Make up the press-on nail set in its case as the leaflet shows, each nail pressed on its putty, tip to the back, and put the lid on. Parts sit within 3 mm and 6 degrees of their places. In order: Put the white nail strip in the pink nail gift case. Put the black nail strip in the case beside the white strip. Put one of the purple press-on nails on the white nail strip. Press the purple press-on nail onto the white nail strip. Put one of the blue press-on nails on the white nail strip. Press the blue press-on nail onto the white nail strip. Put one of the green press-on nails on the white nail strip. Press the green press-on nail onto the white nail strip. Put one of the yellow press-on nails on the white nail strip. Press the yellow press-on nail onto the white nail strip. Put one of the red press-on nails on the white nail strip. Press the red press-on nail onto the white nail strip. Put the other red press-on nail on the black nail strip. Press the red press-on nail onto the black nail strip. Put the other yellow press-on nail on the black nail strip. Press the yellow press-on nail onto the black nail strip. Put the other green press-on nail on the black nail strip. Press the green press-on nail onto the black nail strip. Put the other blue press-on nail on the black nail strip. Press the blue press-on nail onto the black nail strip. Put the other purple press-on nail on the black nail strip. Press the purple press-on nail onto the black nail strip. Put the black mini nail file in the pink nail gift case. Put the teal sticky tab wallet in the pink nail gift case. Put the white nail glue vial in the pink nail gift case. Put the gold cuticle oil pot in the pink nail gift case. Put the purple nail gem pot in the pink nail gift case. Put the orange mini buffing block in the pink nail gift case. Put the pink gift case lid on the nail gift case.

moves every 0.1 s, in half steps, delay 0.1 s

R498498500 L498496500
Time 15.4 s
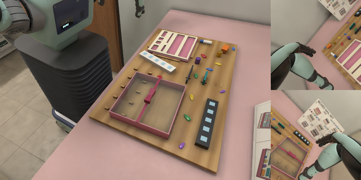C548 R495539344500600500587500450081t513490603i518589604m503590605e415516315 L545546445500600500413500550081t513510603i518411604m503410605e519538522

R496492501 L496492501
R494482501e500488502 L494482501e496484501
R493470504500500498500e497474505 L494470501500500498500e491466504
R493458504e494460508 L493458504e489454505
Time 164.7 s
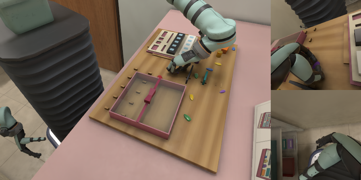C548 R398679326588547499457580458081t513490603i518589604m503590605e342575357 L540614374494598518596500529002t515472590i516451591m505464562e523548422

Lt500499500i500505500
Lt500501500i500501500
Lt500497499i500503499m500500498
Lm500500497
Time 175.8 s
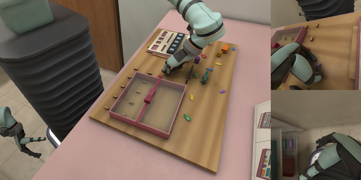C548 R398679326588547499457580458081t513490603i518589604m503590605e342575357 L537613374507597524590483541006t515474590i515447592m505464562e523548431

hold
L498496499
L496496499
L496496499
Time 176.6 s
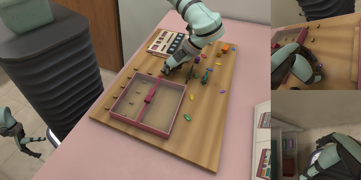C548 R398679326588547499457580458081t513490603i518589604m503590605e342575357 L535612373507597524590483541006t515474590i515447592m505464562e523548431

L498496500
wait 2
L500488500497500505500t500503500i500498500
L500480500494500512500
L501478498493498514500
L505478495493496514500
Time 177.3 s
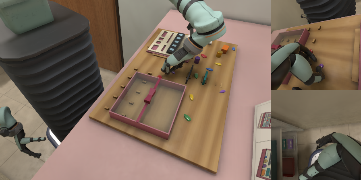C548 R398679326588547499457580458081t513490603i518589604m503590605e342575357 L535610373502598522590489541009t515476590i515445592m505464562e523547431

L506480492494494512500
L506482492494494510500
L503488495497496507500
hold
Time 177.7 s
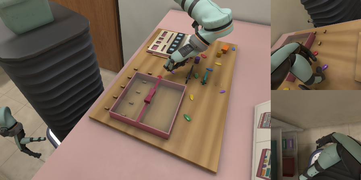C548 R398679326588547499457580458081t513490603i518589604m503590605e342575357 L537607371493598517589499545010t515476590i515445592m505464562e524546429

hold
L496504507500496500500
L495512513500492500500
L493518516500492500500
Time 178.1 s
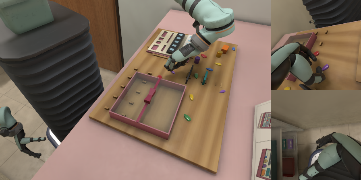C548 R398679326588547499457580458081t513490603i518589604m503590605e342575357 L536608372491598517588499547010t515476590i515445592m505464562e523547431

L495518513500494500500
L496516509
L497514503
L498510500
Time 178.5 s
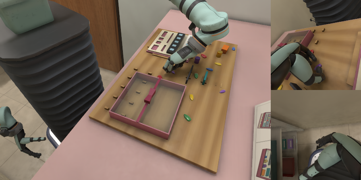C548 R398679326588547499457580458081t513490603i518589604m503590605e342575357 L536612374490598517586500551010t515476590i515445592m505464562e522549432

L498506500
L498502500
hold
Li500499500
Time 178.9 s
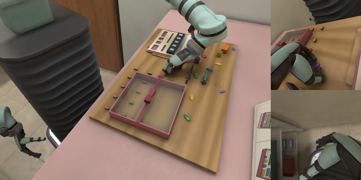C548 R398679326588547499457580458081t513490603i518589604m503590605e342575357 L536613374491598517586500550009t515477590i515446591m505464562e522550432

hold
Lt500497500i500502500
Lt500495500i500504500
L498496500
Li500504500
Li501504500
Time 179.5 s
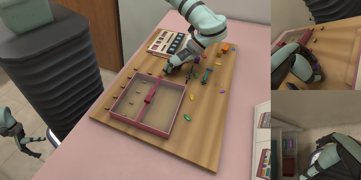C548 R398679326588547499457580458081t513490603i518589604m503590605e342575357 L536613374491598517586499550003t515472590i515449591m505464562e522550432

Lt500499500i501505500
Lt500498500i501505500
Lt500502500i500501500
Lt500499499i500501499m500500499
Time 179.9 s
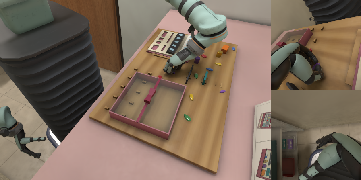C548 R398679326588547499457580458081t513490603i518589604m503590605e342575357 L536613374491598517586499550002t515472590i516453592m505464562e522550432

Lt500496498i500503498m500500498
Lt501493497i501506497m500500497
Lm500500497
Lm500500497
Lm500500497
